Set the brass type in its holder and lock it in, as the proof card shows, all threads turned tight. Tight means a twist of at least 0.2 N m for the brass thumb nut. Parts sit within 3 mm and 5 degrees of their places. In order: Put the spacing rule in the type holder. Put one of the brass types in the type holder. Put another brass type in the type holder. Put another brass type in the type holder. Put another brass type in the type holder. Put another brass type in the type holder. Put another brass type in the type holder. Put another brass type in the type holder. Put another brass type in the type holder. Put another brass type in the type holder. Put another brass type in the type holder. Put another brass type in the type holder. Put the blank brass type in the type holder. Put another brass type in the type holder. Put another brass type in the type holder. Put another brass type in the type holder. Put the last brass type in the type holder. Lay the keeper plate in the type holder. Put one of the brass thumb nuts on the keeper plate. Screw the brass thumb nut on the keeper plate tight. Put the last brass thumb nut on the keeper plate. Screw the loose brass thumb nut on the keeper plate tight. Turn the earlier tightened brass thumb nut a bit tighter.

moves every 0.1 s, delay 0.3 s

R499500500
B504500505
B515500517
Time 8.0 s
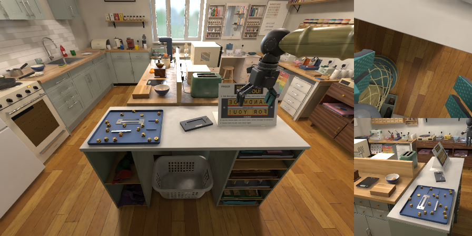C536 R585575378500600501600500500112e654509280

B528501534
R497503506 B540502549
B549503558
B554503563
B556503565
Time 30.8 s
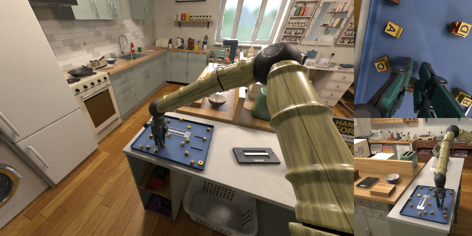C536 R477647393498600501535500594014e572528350

R499498500
R499495500
R500487500
R500479499e505491495
R501475499e507489494
R504476500e508489494
R511482499e513491493
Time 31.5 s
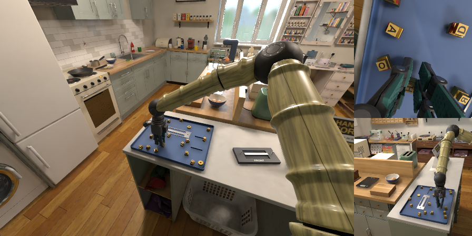C536 R477645393498600501535500594013e572527349

R521490498500499499500e519494493
R535496497500497499500e529496492
R547498495500496499500e541495488
R557499494499496500500e549497485
R563500493499496499500e553498481
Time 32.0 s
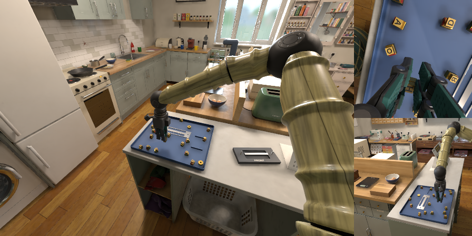C536 R482634392498600501535500594013e579521346

R565500493499496499500e554500478
R564500493499496499500e553502476
R564499494500496499500e553503474
R565500494500495499500e552504471
R565500493500495499500e550506469
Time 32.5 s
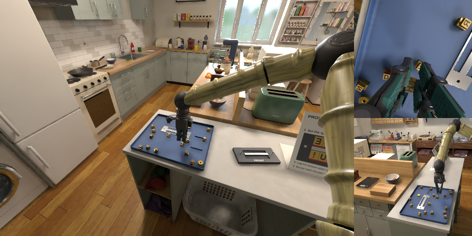C536 R512634389498600501527500596013e605520336

R565500493499496499500e549509467
R565499493499496499500e547510465
R564500494500495499500e545512463
R565499494500495499500e544514461
R565499493500496499500e542516460
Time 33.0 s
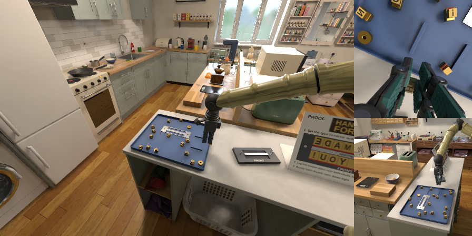C536 R548634385499600500519500598013e634524320

R563499494500496500500e538517460
R559500495500496500500e534518462
R554499495500496499500e528517466
R547499495500497499500e522515471
R540499496500498499500e518514475
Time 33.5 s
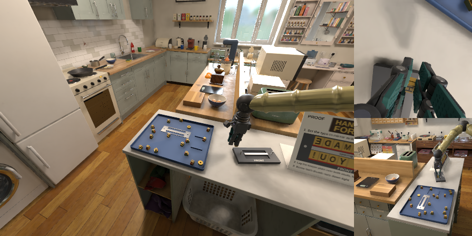C536 R582634381498600501511500599013e657532298

R535499497500498500500e515513478
R529499498499498500500e511511484
R525500498499498499500
R520502499500498499500
R515504499
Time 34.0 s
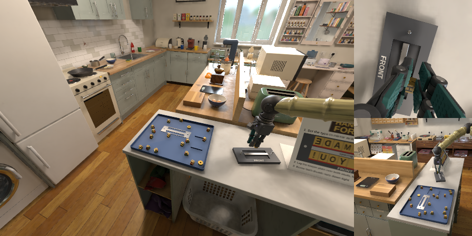C536 R607635378498600501505499600013e670541282

R512508499
R509512499
R505510499500499500500
R502505499
R501501499
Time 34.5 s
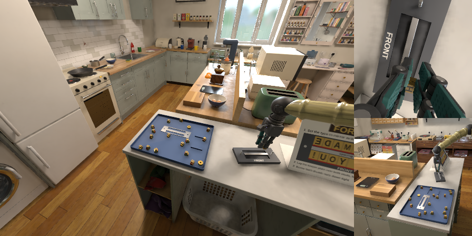C536 R618637378498600500503500600013e674545277

hold
R499500500
hold
hold
hold
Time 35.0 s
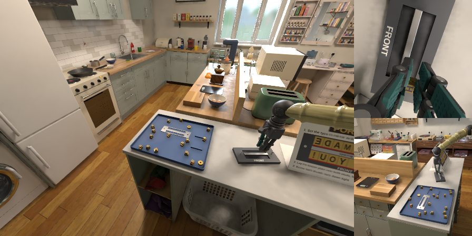C536 R620640377498600500502500600013e674547276

hold
R499499500
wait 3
R499501500500501499500
R499502501
R499504501
R500504500
R500504498
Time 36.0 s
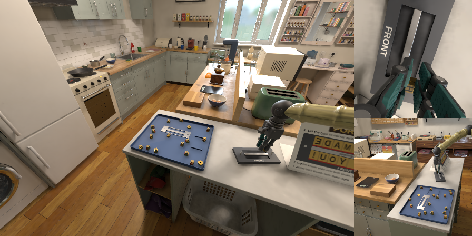C536 R619641378498600500503500600013e674546277

R500504498
R500503498
R500502498
R500501498
R500502499
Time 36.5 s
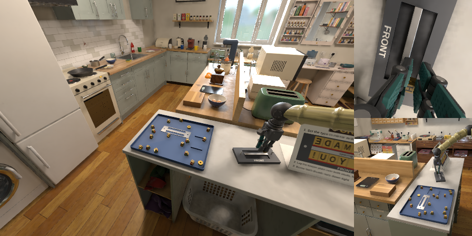C536 R619643377498600500503500600013e674547277

R500503500
R501504500
R501504500
R501503500
Re501504500
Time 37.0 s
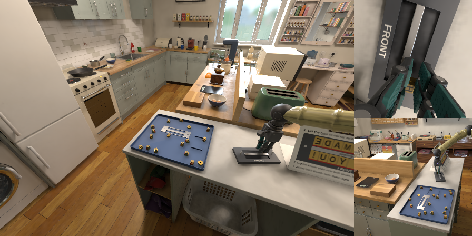C536 R620645377498600500503500600013e674547277

R500501500
hold
R500500500
hold
hold
